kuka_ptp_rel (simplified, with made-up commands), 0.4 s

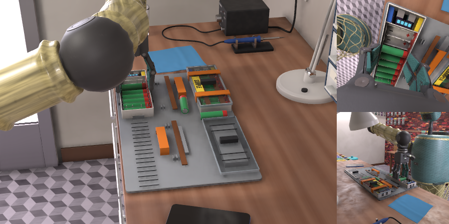R joints 114 5 80 98 -67 -80 -5, 594 240 49, 1 0 -100, 100 7 1, 70. Torso joints 493. Camera 618 -1033 713, 4 86 -51, 100 -6 -2

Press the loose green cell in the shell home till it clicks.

PTP_REL {A1 0.26, A2 0.03, A3 0.15, A4 -0.17, A5 0.36, A6 -0.20, A7 -0.20}
GRIP(25.8)
